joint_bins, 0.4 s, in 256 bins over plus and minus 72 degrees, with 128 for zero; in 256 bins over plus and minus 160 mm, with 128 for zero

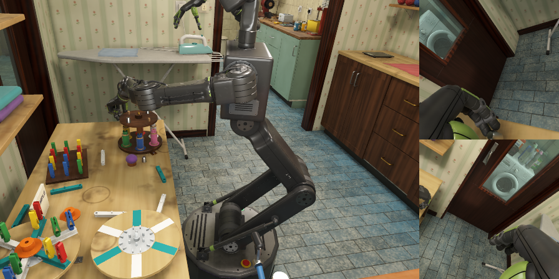R joints 45 110 4 115 113 -92 24, 287 -401 1207, 0 0 -100, 100 0 0, 96, tips 15 -12 123, 21 106 124, 4 106 125, -13 107 122, -28 104 102. L joints 77 -2 -95 60 57 -50 41, 573 -137 810, 0 0 -100, -84 55 0, 13, tips 15 -32 124, 24 -59 125, 7 -59 125, -10 -40 65, -22 -39 59. Torso joints 372. Base. Camera 106 1141 1437, 2 -87 -49, -100 -6 5

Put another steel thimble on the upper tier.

129 127 127 129 127 128 128 255 128 128 128 128 128 128 128 128 128 128 128 128 128 128 128 139 140 135 152 133 114 131 0 128 127 128 128 128 128 128 129 128 128 128 126 129 127 126 130 128 128 128
